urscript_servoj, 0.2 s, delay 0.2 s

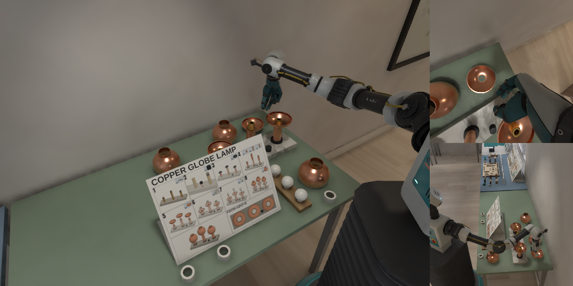R joints 28 67 62 58 -102 96, 369 -680 160, 32 51 -80, -42 -68 -60, 24, tips 15 27 124, 24 67 126, 6 67 125, -10 40 66, -22 39 60. Torso joints 331. Base. Camera 505 428 857, 7 -77 -64, -100 -6 -5
servoj([0.4854, 1.1618, 1.0878, 1.0061, -1.7724, 1.6700])
rq_move(190)
set_thumb([0.015, 0.027, 0.124])
set_index([0.024, 0.067, 0.126])
set_middle([0.006, 0.067, 0.125])
set_ring([-0.010, 0.040, 0.066])
set_little([-0.022, 0.039, 0.060])
set_torso([0.331])
set_base([0.000, 0.000, 0.0000])

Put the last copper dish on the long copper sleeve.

servoj([0.4944, 1.2606, 1.1617, 1.1204, -1.8258, 1.7169])
set_index([0.024, 0.066, 0.126])
set_little([-0.021, 0.040, 0.059])
set_torso([0.287])
set_base([0.000, 0.000, -0.0002])
